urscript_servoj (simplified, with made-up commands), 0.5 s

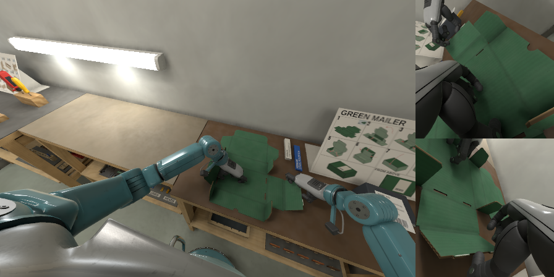R joints 9 35 -14 112 45 -59 -31, 460 -233 47, 26 -6 -96, 63 76 12, 29, tips 16 17 107, 16 77 108, 6 43 74. L joints 36 16 -45 87 57 -70 -44, 433 20 6, 1 0 -100, -11 99 0, 38, tips 15 -10 113, 15 -83 114, 7 -44 74. Torso joints 351. Base. Head 19 47. Camera 126 26 587, 65 22 -73, 32 -95 0
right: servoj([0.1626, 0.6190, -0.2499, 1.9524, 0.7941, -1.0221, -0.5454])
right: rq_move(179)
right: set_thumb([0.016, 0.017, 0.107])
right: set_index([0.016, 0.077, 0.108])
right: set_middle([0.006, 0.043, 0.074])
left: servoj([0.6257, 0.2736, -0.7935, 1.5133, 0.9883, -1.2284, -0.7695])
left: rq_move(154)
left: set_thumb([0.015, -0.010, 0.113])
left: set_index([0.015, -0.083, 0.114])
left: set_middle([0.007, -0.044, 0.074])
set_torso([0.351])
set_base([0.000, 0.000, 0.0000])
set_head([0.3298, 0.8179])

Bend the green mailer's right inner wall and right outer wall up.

right: servoj([0.3304, 0.6224, -0.3455, 1.8562, 1.0242, -1.1722, -0.6572])
right: rq_move(180)
right: set_thumb([0.021, 0.017, 0.106])
right: set_index([0.016, 0.078, 0.108])
right: set_middle([0.006, 0.044, 0.074])
left: servoj([0.6187, 0.2653, -0.7962, 1.4718, 0.9995, -1.2057, -0.8057])
left: rq_move(165)
left: set_thumb([0.012, -0.017, 0.114])
left: set_index([0.014, -0.088, 0.115])
set_torso([0.350])
set_base([0.000, 0.000, -0.0001])
